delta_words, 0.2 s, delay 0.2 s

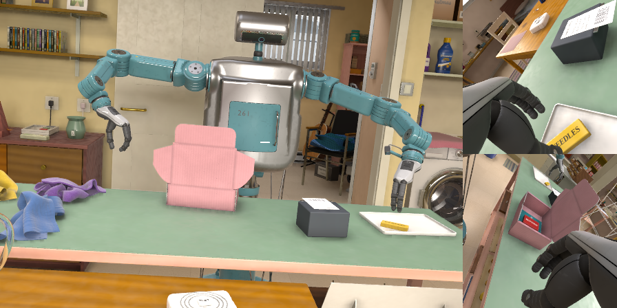R -364 304 1628, 0 100 0, 91 0 -41, 29, tips 15 25 124, 22 69 125, 4 70 125. L 540 379 1430, -1 100 1, 46 0 89, 55, tips 15 -11 124, 21 -80 125, 4 -82 125. Base. Camera 460, 1 18 98, 100 -8 0

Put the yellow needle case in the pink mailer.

R right 0 open 1t500500500i500500500m500500500 L right 1 down 56 near 3 cw 2 close 5t500497500i500502500m500502500 B500500500
